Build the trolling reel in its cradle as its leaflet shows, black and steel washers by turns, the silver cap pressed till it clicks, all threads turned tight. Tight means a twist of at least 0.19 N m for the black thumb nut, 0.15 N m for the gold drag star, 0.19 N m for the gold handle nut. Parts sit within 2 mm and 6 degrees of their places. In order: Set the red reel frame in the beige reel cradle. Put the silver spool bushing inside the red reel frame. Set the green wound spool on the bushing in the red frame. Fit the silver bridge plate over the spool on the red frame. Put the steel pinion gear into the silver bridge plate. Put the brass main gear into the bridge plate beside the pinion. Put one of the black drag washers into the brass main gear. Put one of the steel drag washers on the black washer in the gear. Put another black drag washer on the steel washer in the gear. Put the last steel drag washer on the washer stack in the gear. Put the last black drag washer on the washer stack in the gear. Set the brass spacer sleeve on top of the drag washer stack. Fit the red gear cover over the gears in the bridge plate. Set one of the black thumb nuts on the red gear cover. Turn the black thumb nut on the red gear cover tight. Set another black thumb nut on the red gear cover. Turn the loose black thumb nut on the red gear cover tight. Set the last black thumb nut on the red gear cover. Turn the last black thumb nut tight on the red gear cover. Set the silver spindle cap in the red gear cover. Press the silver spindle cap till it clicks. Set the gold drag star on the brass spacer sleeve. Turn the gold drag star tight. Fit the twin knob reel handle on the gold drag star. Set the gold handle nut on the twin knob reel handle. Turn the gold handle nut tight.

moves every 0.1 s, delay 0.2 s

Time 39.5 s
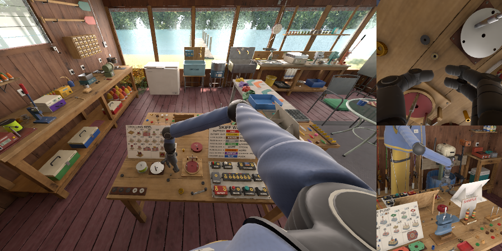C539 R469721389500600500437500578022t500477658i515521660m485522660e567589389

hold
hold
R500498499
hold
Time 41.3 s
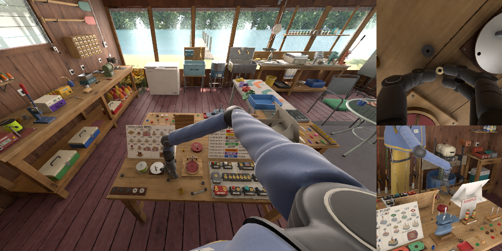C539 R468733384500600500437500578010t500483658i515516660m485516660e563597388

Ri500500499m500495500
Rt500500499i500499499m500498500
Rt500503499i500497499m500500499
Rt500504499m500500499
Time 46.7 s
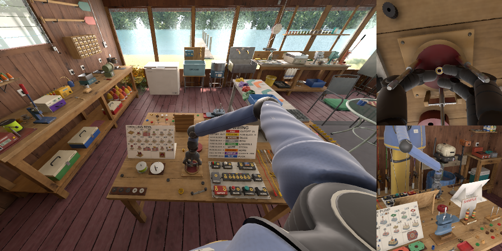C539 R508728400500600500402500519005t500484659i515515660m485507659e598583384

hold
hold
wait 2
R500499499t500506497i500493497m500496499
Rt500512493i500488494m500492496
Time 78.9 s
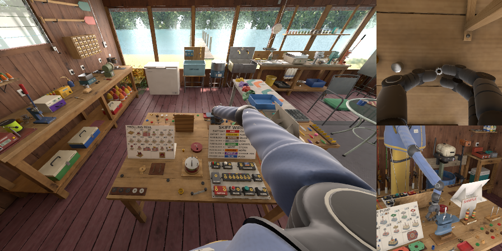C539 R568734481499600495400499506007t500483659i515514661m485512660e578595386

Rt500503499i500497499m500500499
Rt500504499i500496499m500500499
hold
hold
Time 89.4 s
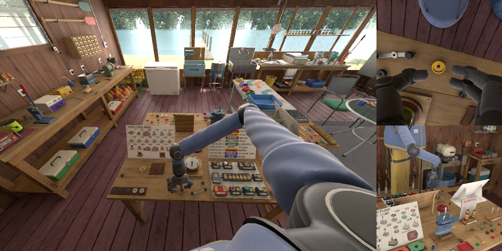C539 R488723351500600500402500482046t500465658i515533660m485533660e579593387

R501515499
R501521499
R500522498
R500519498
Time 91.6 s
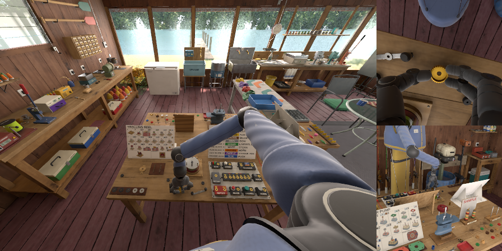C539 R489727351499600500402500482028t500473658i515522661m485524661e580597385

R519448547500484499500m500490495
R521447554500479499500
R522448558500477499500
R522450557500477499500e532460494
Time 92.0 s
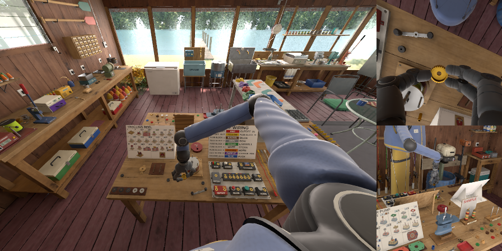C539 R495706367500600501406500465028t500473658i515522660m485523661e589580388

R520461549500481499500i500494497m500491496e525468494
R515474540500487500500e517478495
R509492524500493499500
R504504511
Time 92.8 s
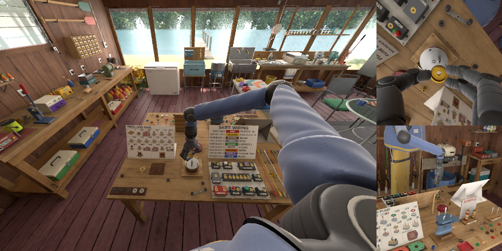C539 R505689394500600500423500436028t500473659i515522660m485523660e603562385

R500502498
R500501499
R499500499
hold
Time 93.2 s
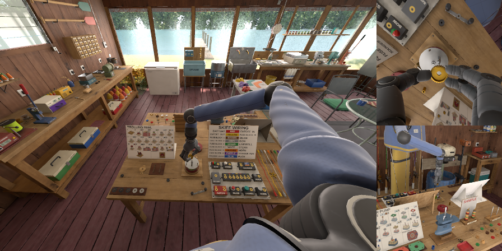C539 R505691394500600500423500436028t500473659i515522660m485523660e603564385

R499499498
hold
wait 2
R502501495501500497500
R505504492501499494500
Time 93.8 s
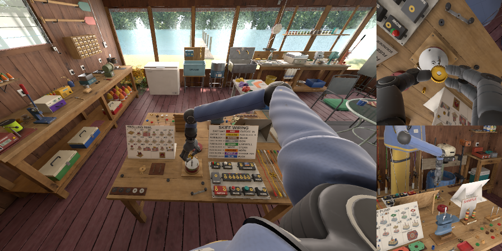C539 R505692394500600500423500436028t500473659i515522660m485523660e603564385

R505505491501499493500
R504505492501500494500
R502509494
R501516497
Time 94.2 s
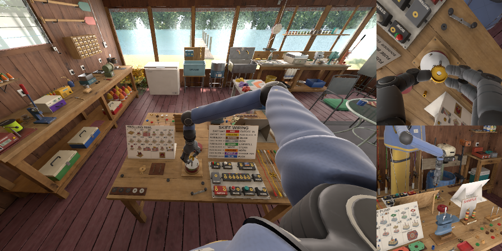C539 R507694392508600501424507435028t500473658i515522660m485523660e599564387

R501523499
R500527499e495516500
R499529498t500507497m500493497e493517500
R499528498t500508497i500495498m500492497e494515500
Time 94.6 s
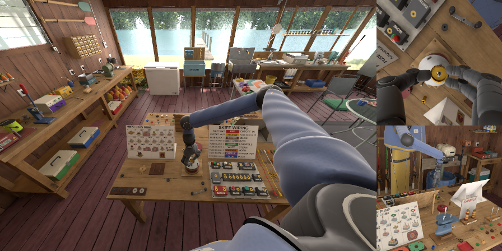C539 R508702391510600501424508436028t500473658i515522660m485523660e596568387

R499522498t500509496i500494497e497514499
R500516498t500507497i500496498m500494497
R499507499t500502499i500499499m500498499
R500502499t500499500i500501500m500501500
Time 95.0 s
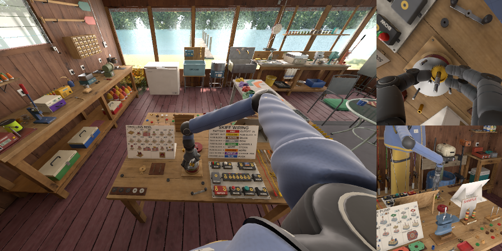C539 R508713391510600501424508436028t500473659i515522660m485523660e593574387

Rt500497500i500502500m500502500
Rt500496500i500504500m500504500
Rt500495500i500505500m500505500
Rt500497500i500507500m500505500
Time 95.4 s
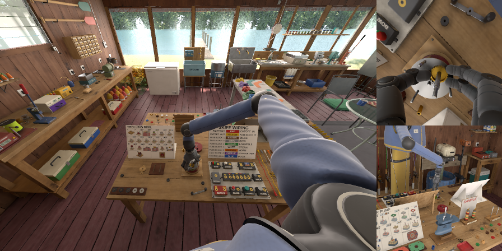C539 R508714391509600502424508436031t500471659i515523660m485525661e593576387

hold
R499498498
R499492498
R499483499t500501500
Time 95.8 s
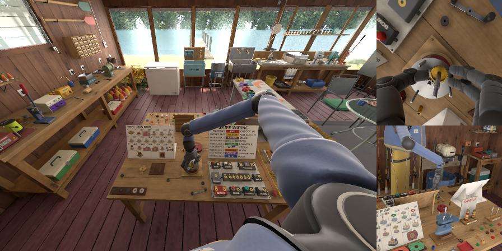C539 R508714391509600502424508436040t500467658i515530660m485530661e593576387

R500467499
R499455499t500507500i500495499m500495499e509476500
R498454499t500506500m500494499e504474501
R493461497i500495500e495469504
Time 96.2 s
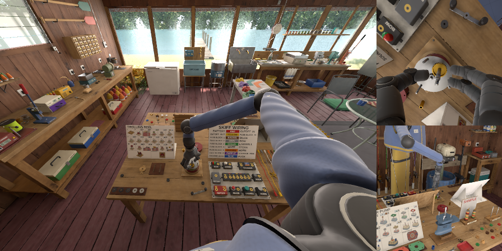C539 R508705391509600502424508436040t500468658i515531660m485530661e595572387

R481476492500499499500t500500499i500499500m500499500e480475508
R465489488500497500500t500505497i500495498m500495498e464486511
R450498482499495500500t500499500i500499500m500499500
R442499479499493500500t500504499i500495499m500495499
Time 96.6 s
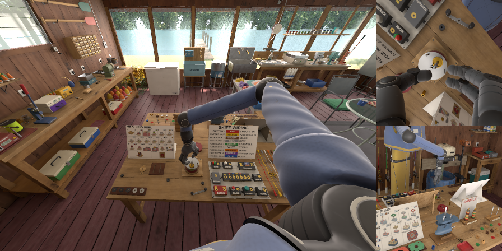C539 R503693389509600503425509435030t500473658i515526660m485525660e592561389

R438497477499490501500t500499502i500501501m500502501e444506509
R437499476499487502500t500499501e443506506
R437498477500485502500e443505504
R438500476500484502500e443505502
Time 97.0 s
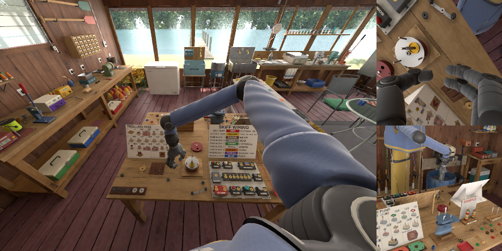C539 R479692380508600502433507426025t500476658i515523659m485523659e571561393

R437499477499483503500e447504500
R437497478499482503500
R438500477499482502500
R437503476499483502500
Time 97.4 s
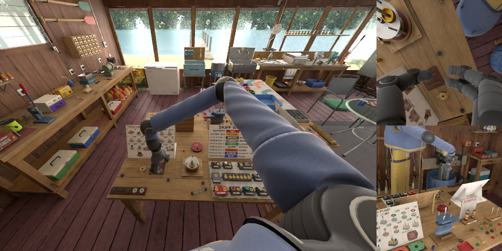C539 R453691372505600503452505412028t500474658i515524660m485524660e546561394

R437515477499484502500e443515488
R437527477499485502500e441520484
R437538477499486502500e441528480
R438545477499488502500e443535476
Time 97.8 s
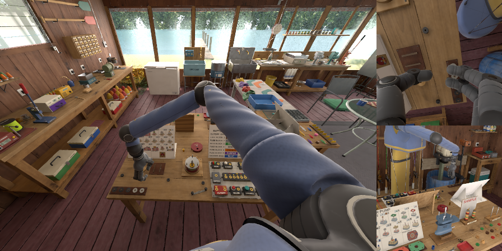C539 R428696362503600501475502403028t500474658i515524660m485524660e522566390

R441546479500492502500e444536472
R446542480500495502500
R462530485501497502500e470532478
R478517491
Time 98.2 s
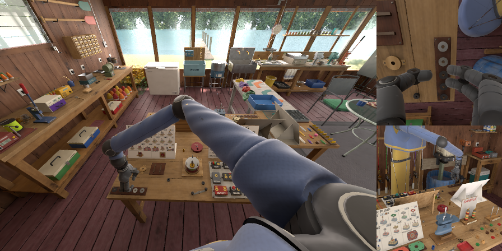C539 R403715353502600499490499401028t500474658i515524660m485524660e497578379

R492507497
hold
hold
hold
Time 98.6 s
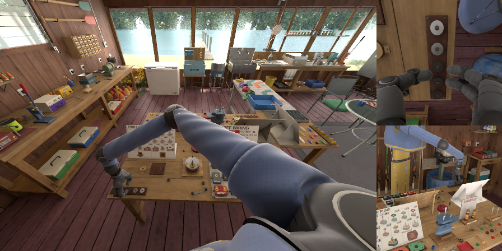C539 R394722350500600500492500400028t500474658i515524660m485525660e487587373

hold
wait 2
R500506500
R501513502
R501519501
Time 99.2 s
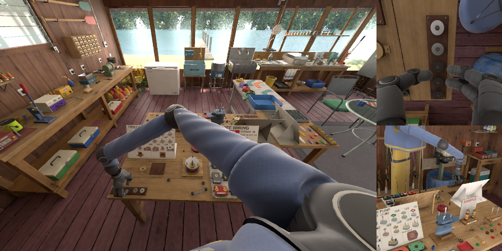C539 R394722350500600500492500400028t500474658i515524660m485525660e488587373

R500519500
R500516500
R500510500500500500500t500505500i500496500m500496500
R500506499m500495500
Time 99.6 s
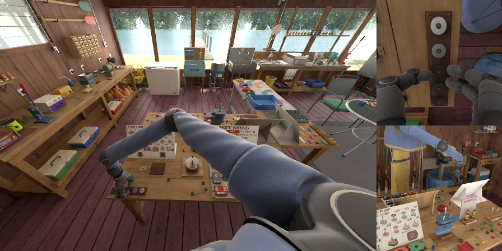C539 R394729351500600500492500400028t500474658i515524660m485525660e487592371

Rt500505500i500495500
R500500499i500495500m500495500
Rt500498500i500501500m500499500
Rt500500499i500500499m500498499
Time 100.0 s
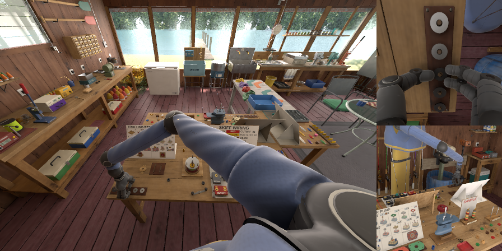C539 R394732351500600500492500400020t500478658i515521660m485521660e487594370

Rt500502499i500498499m500497499
Rt500503499
hold
R500498499
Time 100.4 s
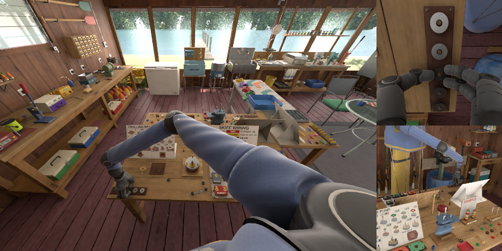C539 R394732351500600500492500400018t500478658i515518659m485520660e487594370

R500492499
R501482499
R506465501
R515452504e518469518
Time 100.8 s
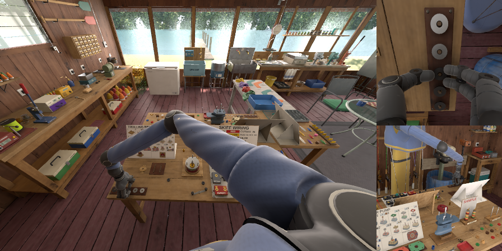C539 R395730351500600500492500400018t500479658i515518659m485519660e487593371

R533444512500502500500e534462526
R550442518500504499500
R562441523499507499500
R565444524499509499500
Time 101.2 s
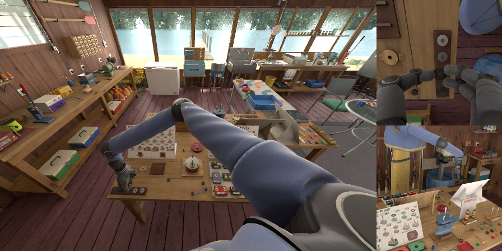C539 R405711355500600501490501401018t500479658i515518659m485519660e496582378

R566452524499512499500e569468522
R565462523499514499500e570472517
R564477523499516499500
R565490523499517498500
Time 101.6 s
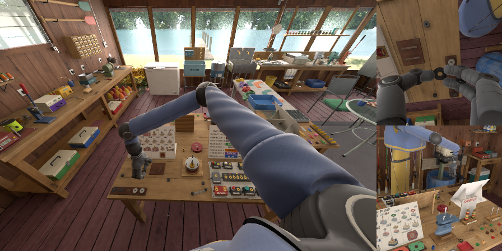C539 R430690365499600501476500403018t500479658i515518659m485519660e523567390

R566497523499518498500
R566499523499518499500e568500499
R566499523500517499500e567498496
R566499523500515499500e567496493
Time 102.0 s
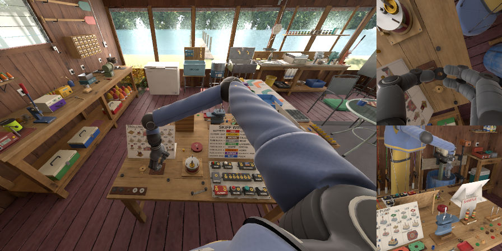C539 R457685375500600500453500412018t500479658i515518659m485519660e552562394

R565500522500513499500e565498490
R564498523500511499500e564496487
R562500521500508499500e562498484
R557502519500505499500e556499483
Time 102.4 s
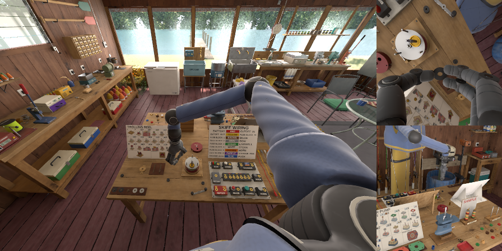C539 R484686385500600500435500424018t500479658i515518659m485519660e580561392

R541505514500503499500e538502487
R524510508e522505492
R509510503e508505497
R501507500
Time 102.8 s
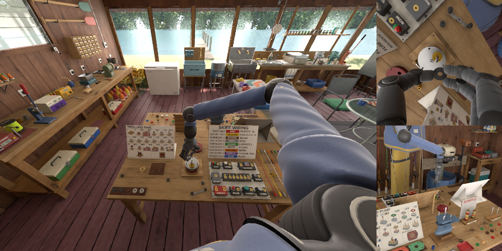C539 R504688393500600499430499429017t500479658i515518659m485519660e602560386

R498505498
R499503498
R500502498
R500501498
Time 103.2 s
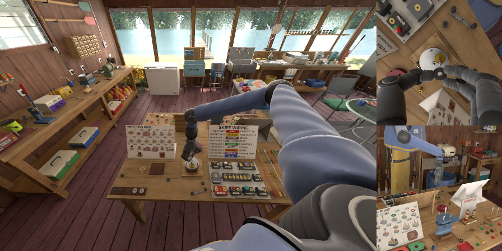C539 R506691394501600499430500429017t500479658i515518659m485519660e603562385

R500500499
hold
R499499499
hold
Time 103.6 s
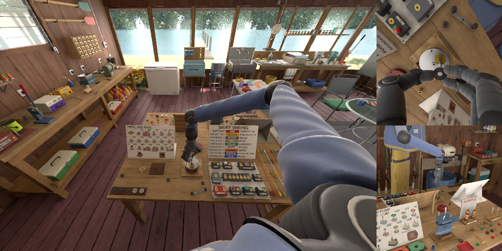C539 R506692394501600499430500429017t500479658i515518659m485519660e603563385

hold
hold
R502501496
R504504493
R504505492
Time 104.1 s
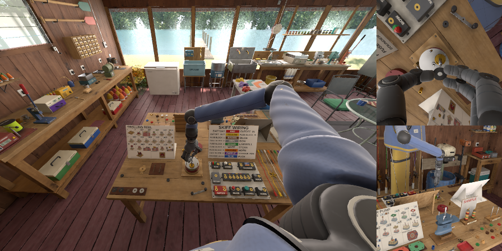C539 R506693394501600499430500429017t500479658i515518659m485519660e603563385

R503505493
R501508495
R500513497
R500520499
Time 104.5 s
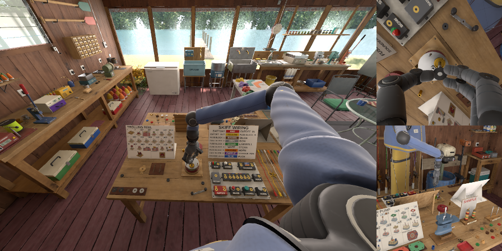C539 R508695391501600500430500429017t500479658i515518659m485519660e604564385

R500524499
R499525498e497514500
R499524498501500501500e496512500
R500519499t500502500i500498499e498511499
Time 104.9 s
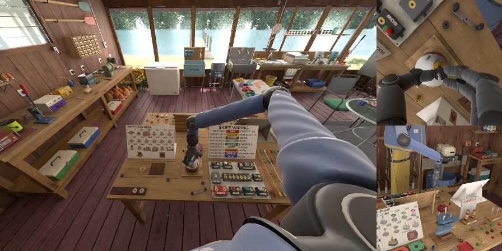C539 R508704391501600499430500429017t500479658i515518659m485519660e603569385

R501517498t500502500i500499500
R499507499t500500499m500500499
Rt500499499i500501500m500501500
Rt500497499i500503500m500503500
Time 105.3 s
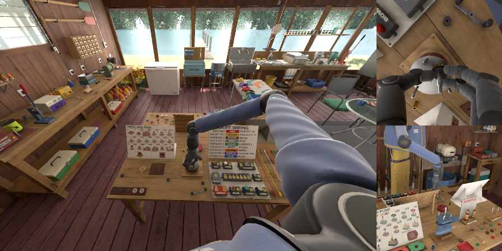C539 R508712391500600500430500429017t500479658i515518659m485519660e602573385

Rt500496500i500504500m500504500
Rt500498500i500505500m500504500
R500499499t500499500
Rt500499501
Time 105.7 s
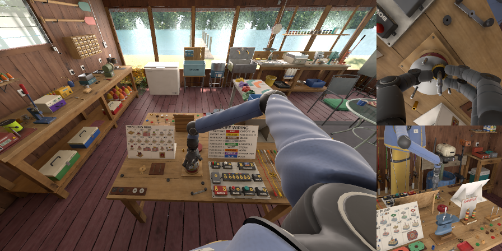C539 R508713391500600500430500429023t500476657i515521659m485522659e602574385

Ri500502501m500501501
hold
R499493498
R499486498
R499471499
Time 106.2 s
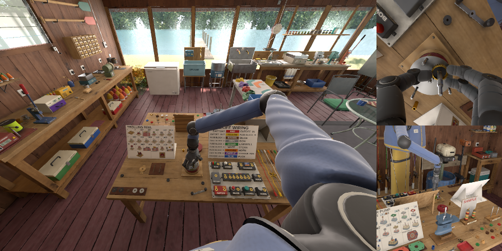C539 R508713391500600500430500429027t500474658i515524660m485524660e602574385

R500457499
R498455498e506475500
R493464496
R479478491499498499500
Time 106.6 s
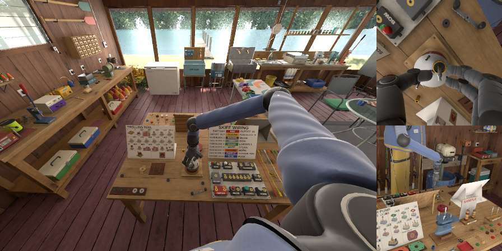C539 R508702391500600500430500429028t500474658i515524660m485524660e605569384

R463490484499496499500
R448497477500494499500
R441499473500491500500e443504516
R438499471500487500500
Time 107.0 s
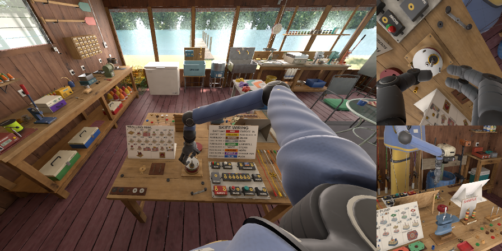C539 R500692388500600500432500427028t500474658i515524660m485524660e598564387

R438498471500483500500
R438499470500481500500
R438500471500480501500e436505505
R438510471500480501500e435507502
